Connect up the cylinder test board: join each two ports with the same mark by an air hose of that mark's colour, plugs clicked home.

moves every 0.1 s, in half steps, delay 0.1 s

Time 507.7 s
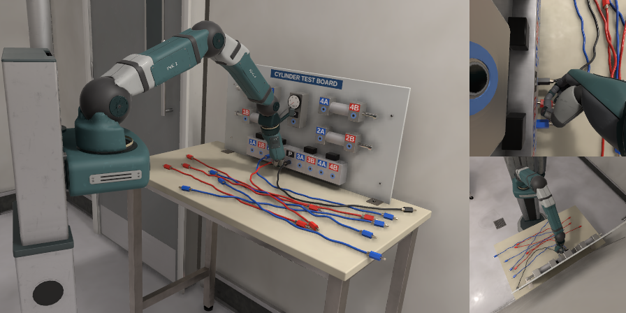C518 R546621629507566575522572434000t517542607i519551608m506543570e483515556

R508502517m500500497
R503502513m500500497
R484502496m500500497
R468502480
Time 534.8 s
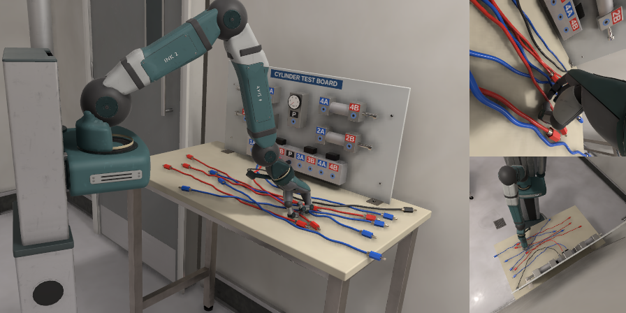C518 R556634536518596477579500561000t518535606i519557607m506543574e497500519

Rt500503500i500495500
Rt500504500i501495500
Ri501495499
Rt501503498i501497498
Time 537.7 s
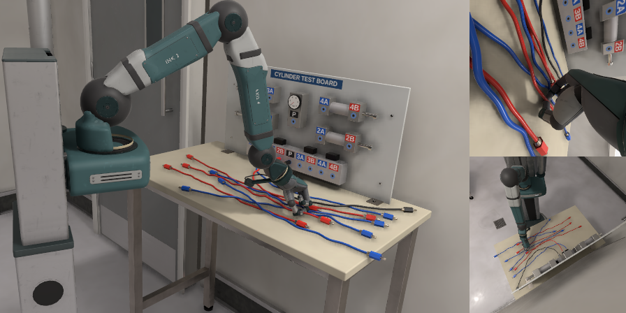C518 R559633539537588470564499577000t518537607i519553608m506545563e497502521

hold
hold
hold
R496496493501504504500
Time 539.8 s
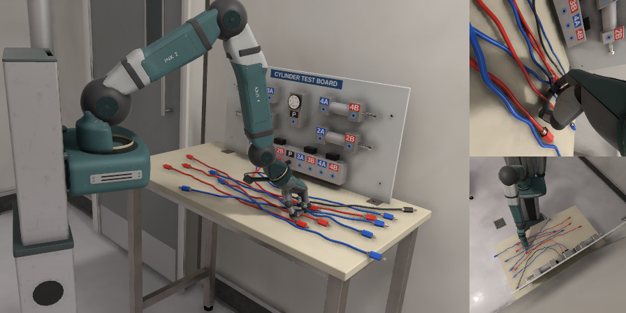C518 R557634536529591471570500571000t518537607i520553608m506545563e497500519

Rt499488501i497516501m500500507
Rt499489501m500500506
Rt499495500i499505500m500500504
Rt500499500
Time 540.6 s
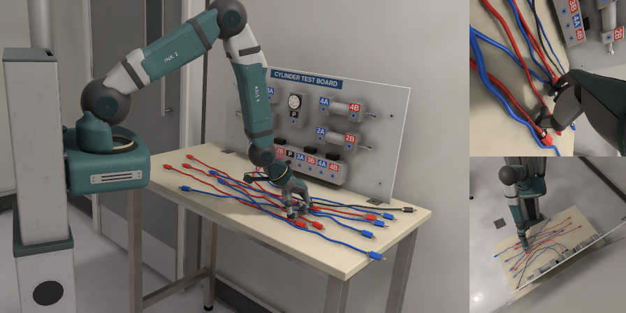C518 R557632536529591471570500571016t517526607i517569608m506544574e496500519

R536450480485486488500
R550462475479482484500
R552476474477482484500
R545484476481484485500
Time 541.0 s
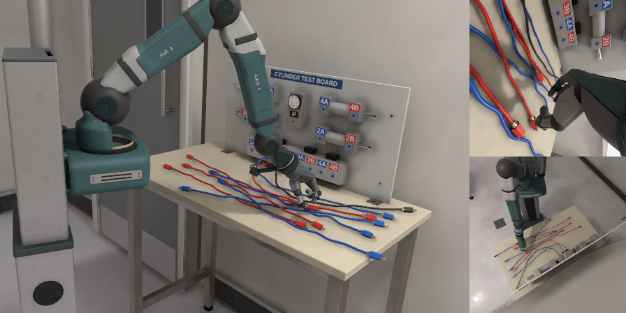C518 R564623532538586465564502577015t517525607i517568608m506544574e493495516

R536490480485488488500
R522496487491494494500
R508498494497498497500
hold
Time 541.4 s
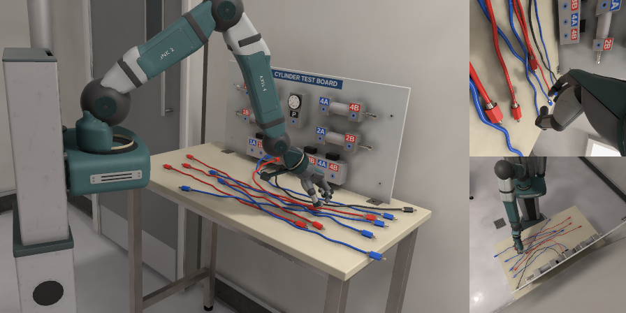C518 R572620528548578460557506582015t517525607i517568608m506544574e495496515

hold
R489500487503506503500
R480502474506512508500
R475500467506514510500
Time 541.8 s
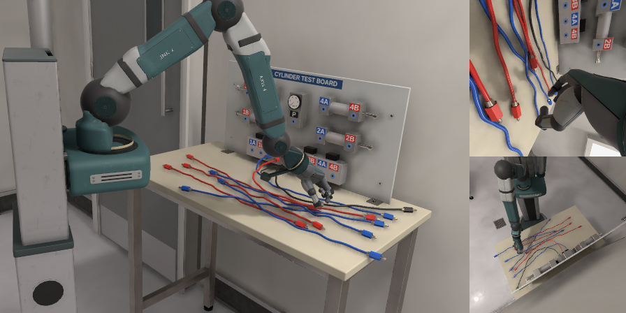C518 R571620527548578460558506581015t517525607i517568608m506544574e494495514

R479500470506512508500
R486500480505508505500
R496500491501504502500
hold
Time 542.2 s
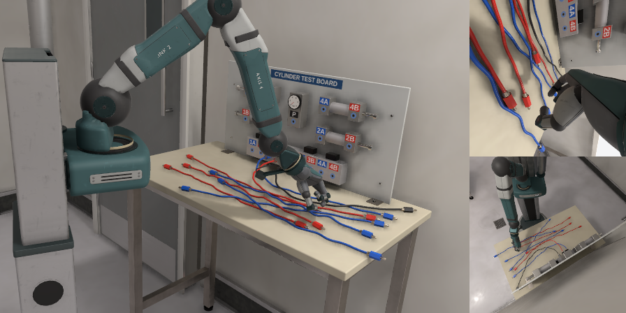C518 R567620521540582460565506576015t517525607i517568608m506544574e493493511

R500500500
R500502500
R500516498t500503499i500497499m500500499
R503532497t500501500i500499500m500500501
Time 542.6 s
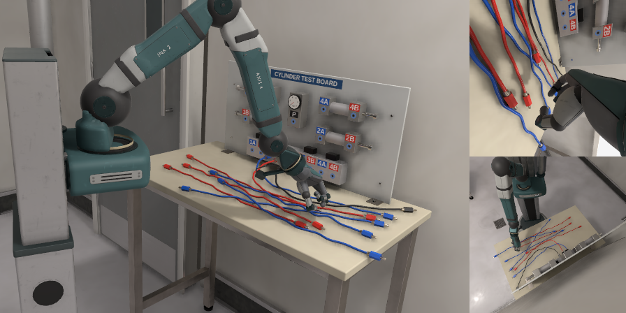C518 R567620521540582460565506576015t517525607i517568608m506544574e493493511

R503540497t500504499i500496499m500500499
R503540497t500499500i500500501m500500501
R500538498t500502499i500497499m500500499
R500534498t500499500i500501500m500500501
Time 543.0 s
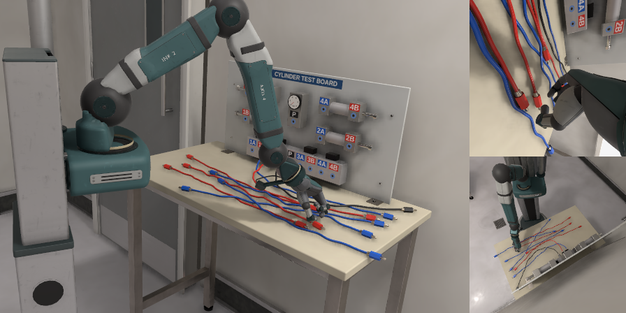C518 R567628520539582459565506576011t517528606i517565607m506544574e497499512

R500526500i500501500
R500518500
R500510500
hold
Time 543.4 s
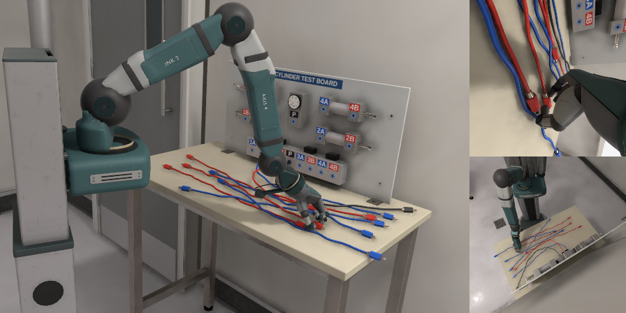C518 R567634520539582459565506576012t517527606i517566607m506544574e501503512

hold
Rt500504500i500496500
hold
Rt500504500i500496500
Rt500503500i500496500
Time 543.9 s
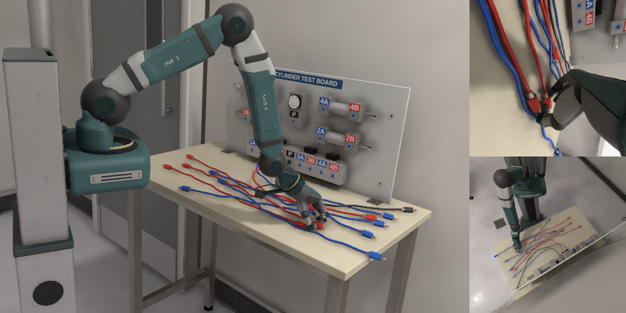C518 R567634520539582459565506576008t517530606i518563607m507544574e501504512

Ri500496500
Rt500498500i500496500
Rt501506497i501493497m500500498
Rt502516491i503486491m500500497
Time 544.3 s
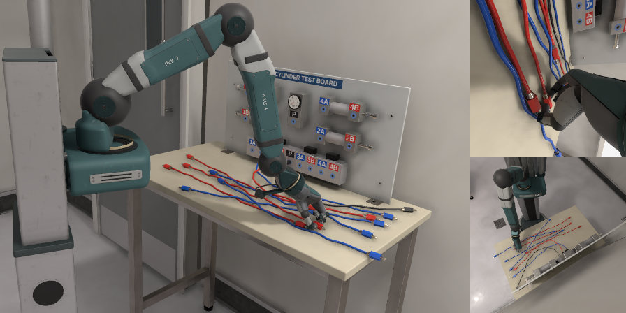C518 R567634520539582459565506576006t517531606i518560607m507544574e501504512

Rt503520489i504484489m500500497
R500500500t502515492i502488494m500500497
R500486500t502512494i502490496m500500497
R500462502t501510496i502491497m500500497
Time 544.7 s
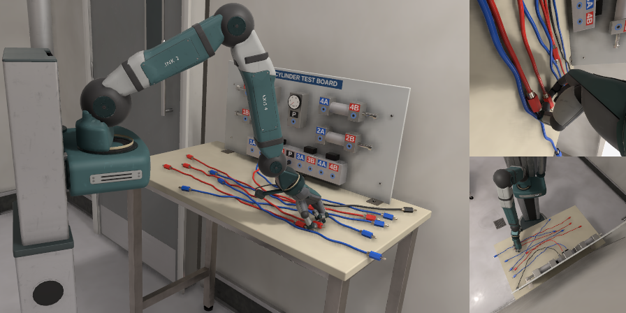C518 R567634520539582459565506576002t518534605i518559606m507544571e501504512

R492444508496494501500m500500497
R481436520488484505500m500500497
R474442529482476506500
R471458534480470507500t501511494i501490495m500500497
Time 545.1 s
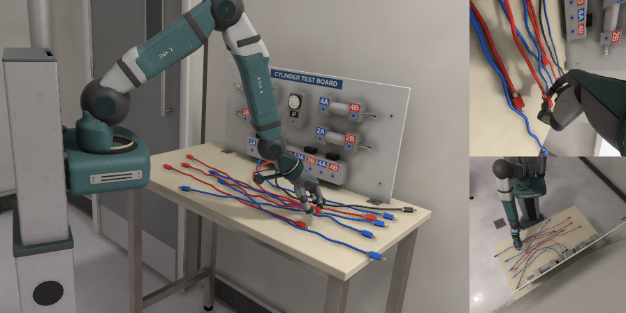C518 R565624522541581458561510579002t518534606i520559607m507544567e495495512

R471476534478468507500t501510494i501491495m500500497
R474484537480468507500
R482490539480470507500m500501498
R488494540480468507500
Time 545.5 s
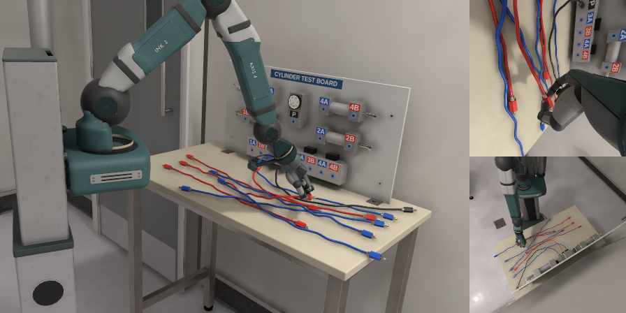C518 R559617530547576456539527588002t518534606i520559607m507544564e488489515

R496498542480468507500
R502500542482468506500
R506502543482468506500
R510502544482468506500
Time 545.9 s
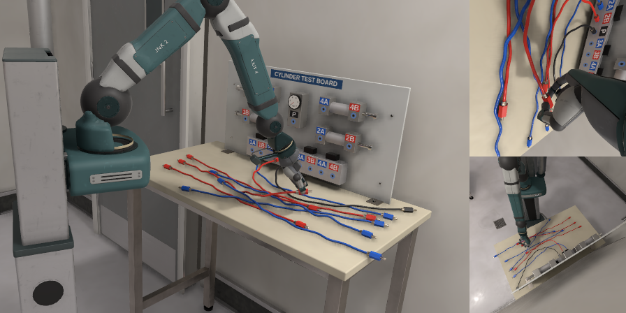C518 R559616538554572457516541590003t518534606i520559607m507545563e486489519

R513504547482466506500
R517508548482466506500t501511494i501490495
R519508548482466506500
R519508546482468506500t501514492i501488493
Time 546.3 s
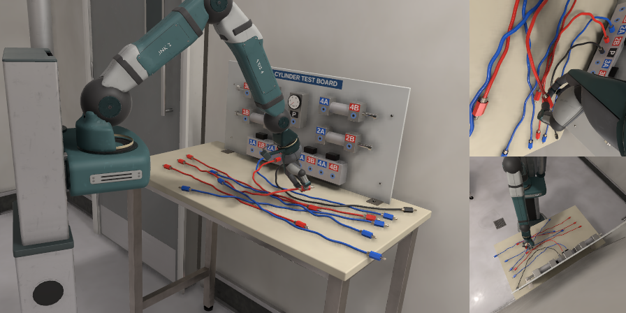C518 R562617548562569461493554584003t518534606i520559607m507545563e488492524

R519506546484466504500t501516491i501486492
R519508546484466504500t502518489i503484490
R521508549484466506500t502520487i503482489
R523508547484466506500t502522486i503480487
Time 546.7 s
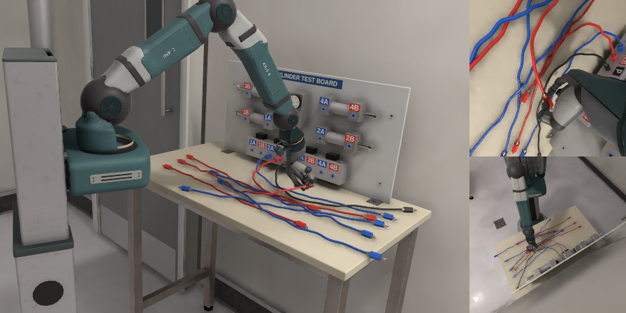C518 R567619558568567469471563572002t518534606i519558607m507545563e490497529

R521508547484466504500
R521508549486466505500t502523485i504478486
R526506552486466507500
R531506555486464507500t502521487i504480488
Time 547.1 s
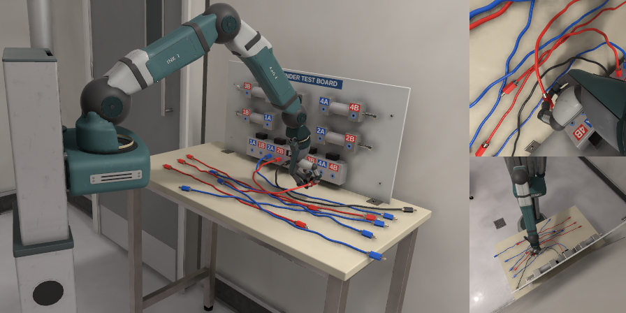C518 R572621568572566479453569555002t519535606i519558607m507545563e493504534

R537506559488466505500t501519488i503482489
R544506563491470504500t502521486i504480487
R545504559493478502500t502524484i504479485
R539502549498488501500
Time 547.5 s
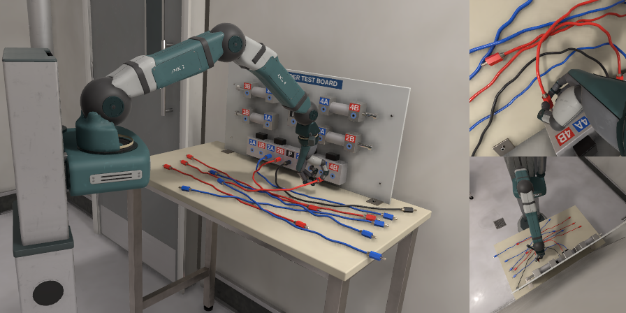C518 R579622580573568488440571538002t519534606i519558608m507545563e497515540

R527500532500494500500
R513500514500498500500t502520487i504481487m500501499
Rt501516490i503484490m500501498
Rt500512493i502488493
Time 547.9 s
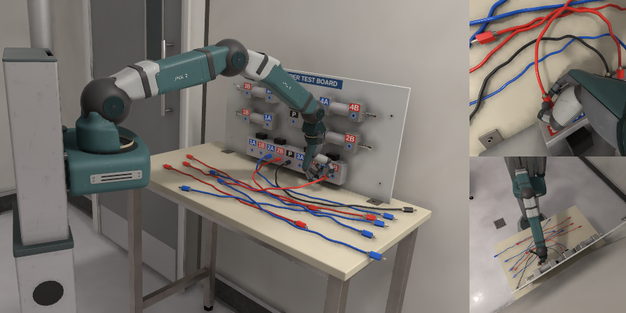C518 R585622587573568491438571533002t519535606i519558607m507545562e499525543

Rt500511494i502490494
Rm500500501
hold
hold
hold
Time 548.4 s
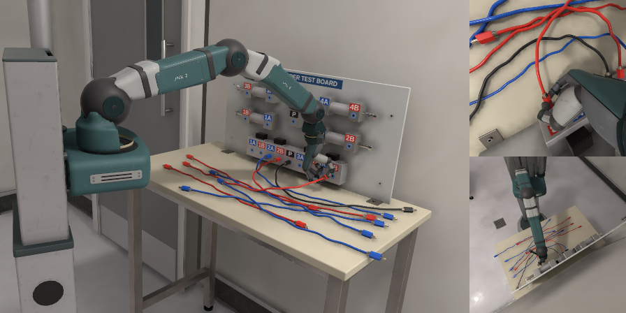C518 R585622587573568491438571533003t519534606i518558607m507546562e499525543

hold
R509500504
R516502508
R515506508
R509506506
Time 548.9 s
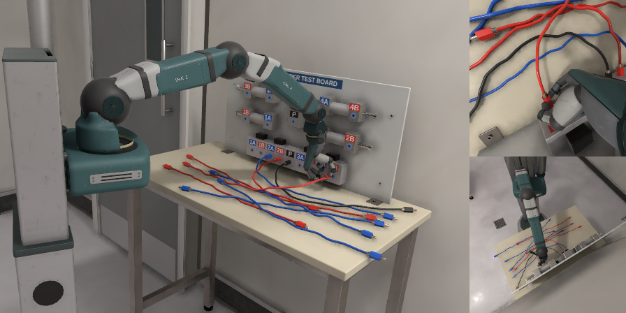C518 R586622588573568491438571533003t519534606i518558607m507546562e500527543

R505506505
R504504507
R505500505
R505498505t499513493i502488494
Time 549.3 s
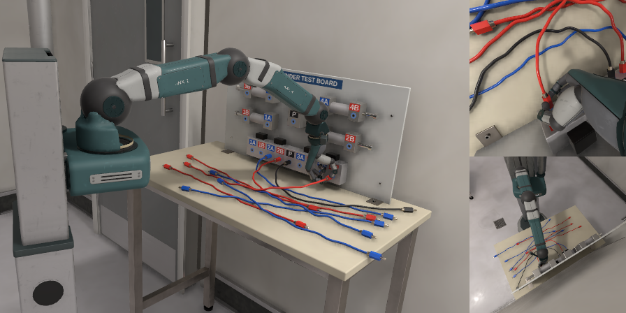C518 R588623589573568491438571533003t519534606i518558607m507546562e500531544

Rt500515492i503486493m500499501
Rt500517490i503484491
Rt501520488i504482489
Rt501522486i505480487
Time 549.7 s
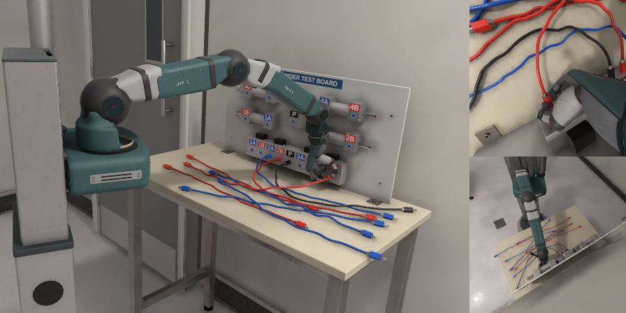C518 R588623589573568491438571533002t519534606i518558607m507545563e501532544

Rt501524484i504479485
hold
R503498503
R505498505t501523485
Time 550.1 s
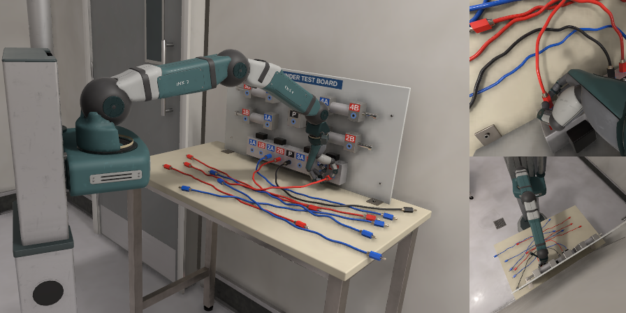C518 R588623590573568491438571533002t519535606i519558607m507545563e501532544

hold
R506498508
R508498508
R508498508
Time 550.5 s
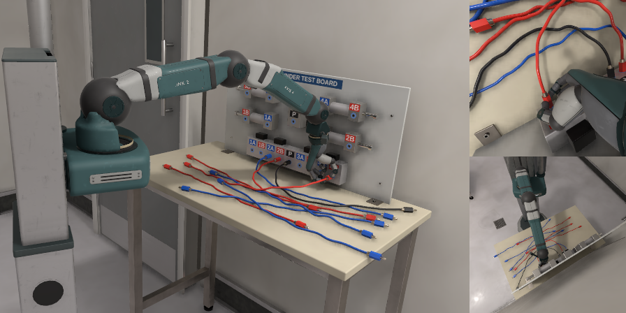C518 R588623590573568491438571533002t520535606i519558607m507545563e501533544

hold
hold
hold
R503498503t500521487i504480487
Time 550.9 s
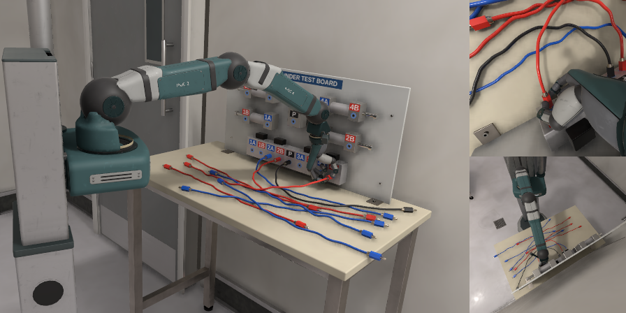C518 R589623590573568491438571533001t520535606i519558607m507545563e501534545

R503498503500502498500t499510495i501490495
R502500500t500499500i500500501
R498498500502502499500t500497500i500502500
R488500491503504497500t500496501i500503500
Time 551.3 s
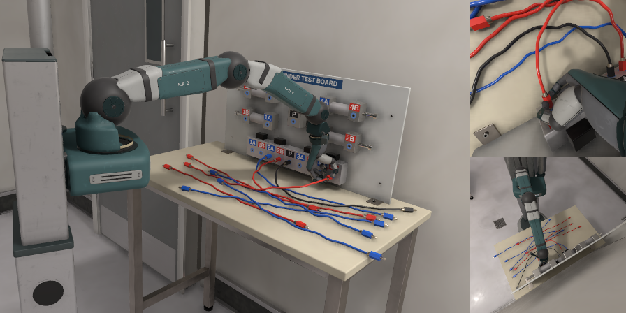C518 R589623590573568491438571534002t520534606i518559607m507545563e501533544

R478500482505508497500
R470500478505510497500t500498500
R474500481505508497500t500500499
R484502490503504497500t499500499i500501500m500499504
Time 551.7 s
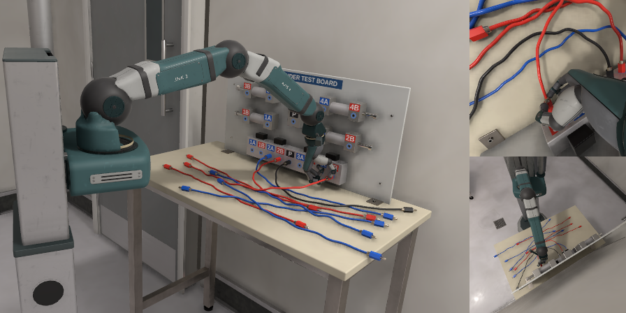C518 R586623588574567490441571538008t520531607i518562607m507545563e499524543

R495500497m500498507
Rt498500500m500498507
Rm500500506
Rm500501505
